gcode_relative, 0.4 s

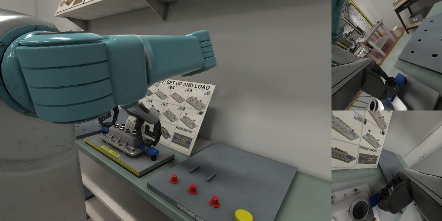R 426 -99 79, 0 0 -100, 34 -94 0, 18, tips 12 24 124, 16 69 125, 7 45 63. L 475 148 81, -2 -1 -100, 87 -50 -1, 18, tips 27 -25 124, 14 -69 125, 7 -45 63. Base. Camera -76 -456 355, 84 49 -25, 51 -86 4

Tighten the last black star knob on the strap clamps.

T1 G91 G1 X-0.4 Y0.0 Z0.6 A0.0 B0.0 C0.0 S23.9
T1 M100 (thumb) -1.5 -8.2 0.5
T1 M100 (index) 0.0 8.0 0.9
T1 M100 (middle) 0.0 -0.5 1.1
T2 G91 G1 X0.1 Y1.0 Z1.1 A0.2 B-0.2 C-0.1 S23.8
T2 M100 (thumb) 1.6 8.3 0.5
T2 M100 (index) -0.7 -8.4 0.8
T2 M100 (middle) 0.0 0.5 1.0
